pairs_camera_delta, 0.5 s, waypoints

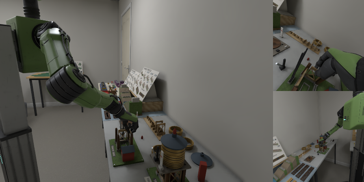R -35 220 826, 0 94 35, 95 -11 29, 0, tips 15 39 124, 23 54 125, 6 54 125, -10 38 59. Base. Camera 524, 3 -97 -26

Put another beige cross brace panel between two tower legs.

position x=+0 y=+8 z=+2 thumb thumb_x=+1 thumb_y=+10 thumb_z=-4 index index_x=-1 index_y=-4 index_z=-1 middle middle_x=+0 middle_y=-5 middle_z=-2 ring ring_x=+0 ring_y=+1 ring_z=-1 | base forward=+0 left=+0 turn_left=+0.0
